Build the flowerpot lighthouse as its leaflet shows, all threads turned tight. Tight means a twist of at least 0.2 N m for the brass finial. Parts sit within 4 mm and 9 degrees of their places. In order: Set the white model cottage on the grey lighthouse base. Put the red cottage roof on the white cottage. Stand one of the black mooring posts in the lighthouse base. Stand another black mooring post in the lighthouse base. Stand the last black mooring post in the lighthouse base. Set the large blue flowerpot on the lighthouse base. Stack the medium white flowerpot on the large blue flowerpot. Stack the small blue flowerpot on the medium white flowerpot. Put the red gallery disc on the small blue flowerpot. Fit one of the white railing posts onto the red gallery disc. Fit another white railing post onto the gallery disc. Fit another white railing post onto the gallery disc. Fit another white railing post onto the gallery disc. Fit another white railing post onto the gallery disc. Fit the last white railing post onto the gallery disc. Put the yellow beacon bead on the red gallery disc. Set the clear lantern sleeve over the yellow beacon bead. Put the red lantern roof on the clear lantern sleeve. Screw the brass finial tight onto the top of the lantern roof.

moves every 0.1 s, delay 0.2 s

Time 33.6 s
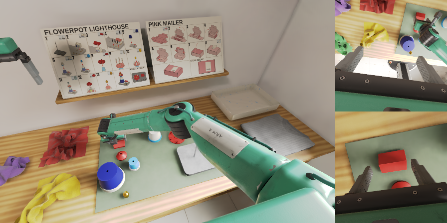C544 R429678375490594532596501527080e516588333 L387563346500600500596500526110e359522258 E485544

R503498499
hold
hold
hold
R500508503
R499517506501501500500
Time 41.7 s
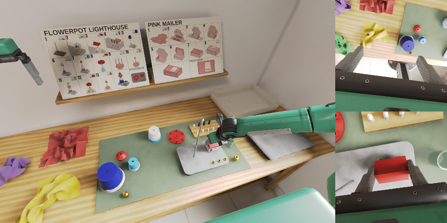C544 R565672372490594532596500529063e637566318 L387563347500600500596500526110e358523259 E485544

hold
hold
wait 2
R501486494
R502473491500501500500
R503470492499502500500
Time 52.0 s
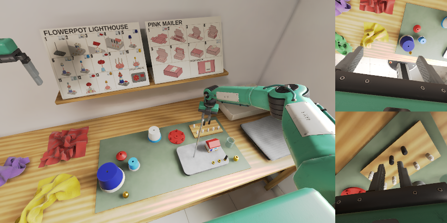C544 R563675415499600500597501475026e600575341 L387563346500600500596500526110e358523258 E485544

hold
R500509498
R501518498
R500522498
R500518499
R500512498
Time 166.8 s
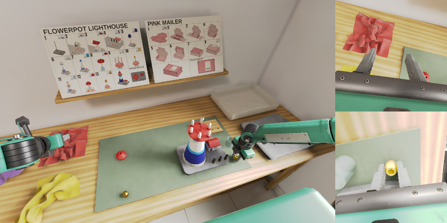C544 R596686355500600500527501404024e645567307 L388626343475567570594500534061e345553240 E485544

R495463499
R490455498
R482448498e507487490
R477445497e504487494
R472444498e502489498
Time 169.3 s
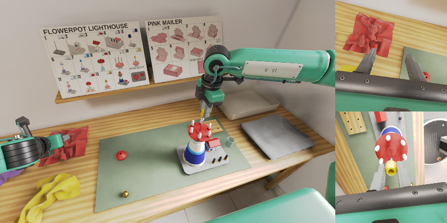C544 R539601355500600500527500404024e627542326 L388626343475567570594500534061e345553240 E485544

hold
hold
R502500499
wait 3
R500501498
R500503498
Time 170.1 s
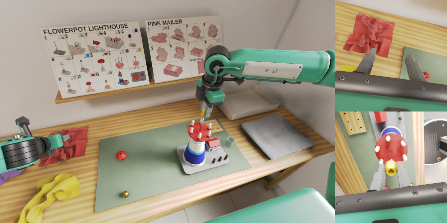C544 R539601355500600500527500404024e627542326 L388626343475567570594500534061e345553240 E485544

R500503499
R500503499
R500507499
R501512498
R501520499
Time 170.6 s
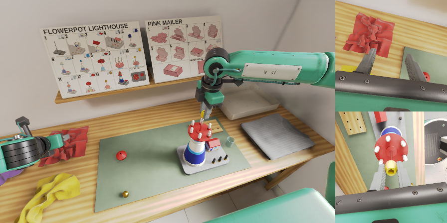C544 R539603355500600500527500404024e627543326 L388626343475567570594500534061e345553240 E485544

R501527499
R500531499e497509504
R500530499
R500526499
R501521498
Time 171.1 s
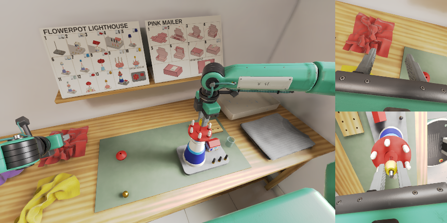C544 R539617355500600500527500404024e626547328 L388626343475567570594500534061e345553240 E485544

R501513499
R501506499
hold
hold
R500499499500500500512
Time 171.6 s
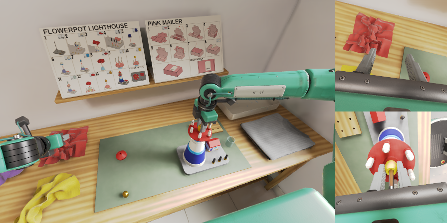C544 R539624355500600500527500404024e626550328 L388626343475567570594500534061e345553240 E485544

hold
hold
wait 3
R501486499
R502473499
R508470501
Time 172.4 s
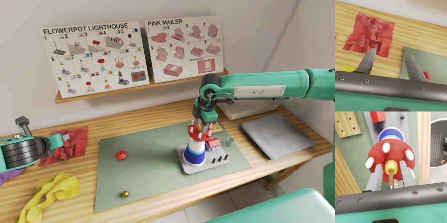C544 R539624355500600500527500404036e626550328 L388626343475567570594500534061e345553240 E485544

R517477503
R535488511e521496480
R551500517500500500524
R557514520
R556526520
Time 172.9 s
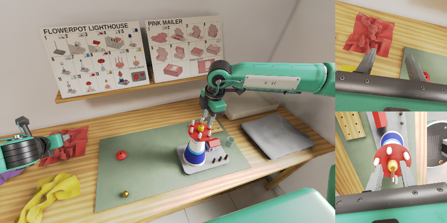C544 R546613358500600500527500404036e632547322 L388626343475567570594500534061e345553240 E485544

R552535520
R548540519
R543545518
R540549517e502510496
R536552515e499509501
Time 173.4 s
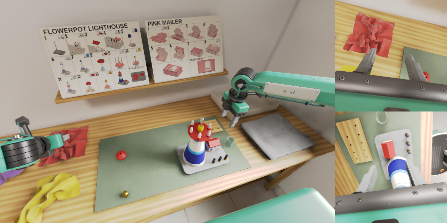C544 R576629370500600500527500404060e645555309 L388626343475567570594500534061e345553240 E485544

R532555514e495510507
R525559510
R518558507501500500500
R509549504
R503536501
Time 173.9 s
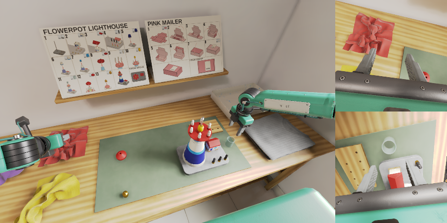C544 R592655377500600500527500404060e643560310 L388626343475567570594500534061e345553240 E485544

R500520499
R499508499
R499501499
hold
hold
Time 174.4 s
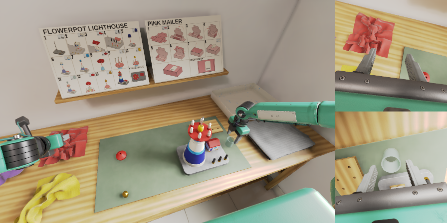C544 R594672379500600501527501404060e639566314 L388626343475567570594500534061e345553240 E485544

hold
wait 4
R499510499
R499519499
R500516499
R500507499
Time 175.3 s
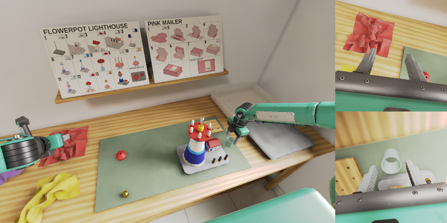C544 R594677379500600501527501404060e638568316 L388626343475567570594500534061e345553240 E485544

hold
hold
R500498499500500500480
hold
hold
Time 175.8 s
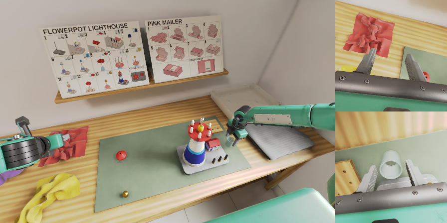C544 R594679379500600501527501404060e638568316 L388626343475567570594500534061e345553240 E485544

hold
hold
hold
hold
hold
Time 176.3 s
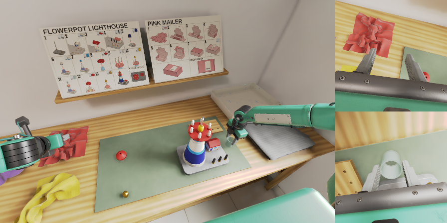C544 R594678379500600501527501404043e637568316 L388626343475567570594500534061e345553240 E485544

hold
R500499499500500500496
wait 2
R499488499
R499476498e504489497
R496466497
R490461495
R483453493
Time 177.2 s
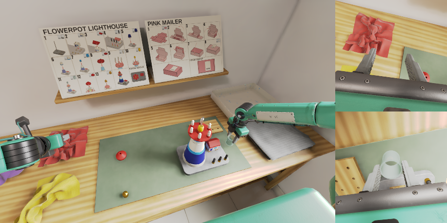C544 R594673378500600501527501404043e639566315 L388626343474567570594500534061e345554240 E485544

R477446491
R473443489
R471443488e502485499
R471444488e499484500
R470444487e497486504
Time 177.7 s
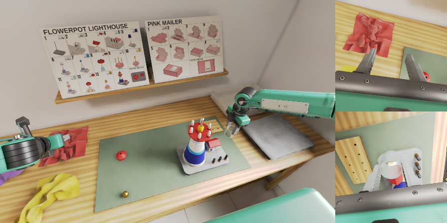C544 R583647374500600501527501404043e643559310 L388626343474567570594500534061e345554240 E485544

R468445487e494487507
R468445487e493485509
R467447486e491485511
R466447485e487482514
R464450484
